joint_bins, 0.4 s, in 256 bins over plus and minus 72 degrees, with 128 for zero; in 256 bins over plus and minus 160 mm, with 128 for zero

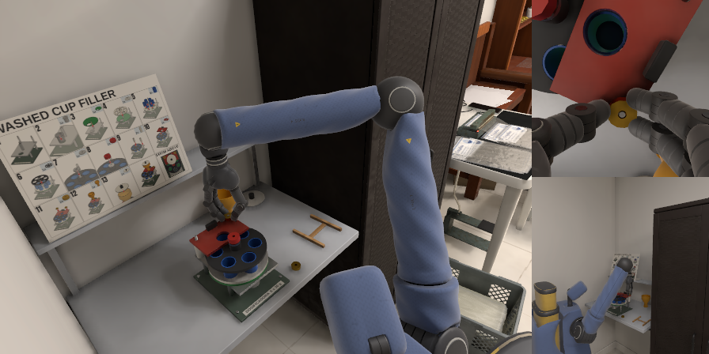R joints 155 17 -125 98 -74 58 129, 654 -60 171, -1 0 -100, 86 51 -1, 16, tips 0 -21 176, 15 15 177, -15 19 178. Torso joints 228. Base. Camera -143 290 838, 71 -45 -54, -58 -81 -10

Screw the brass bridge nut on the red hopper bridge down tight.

127 128 129 127 126 128 181 1 128 128 128 128 128 128 128 128 128 128 128 128 128
